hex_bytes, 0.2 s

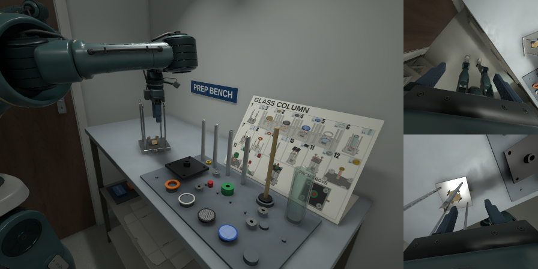R -179 245 830, 0 100 1, 38 1 -92, 62. L -614 73 873, 0 100 0, 97 0 -25, 110. Base. Camera 412, 1 36 93, 100 -3 0

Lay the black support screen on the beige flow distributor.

82DA568428008008006F0800800800800800800000800800800
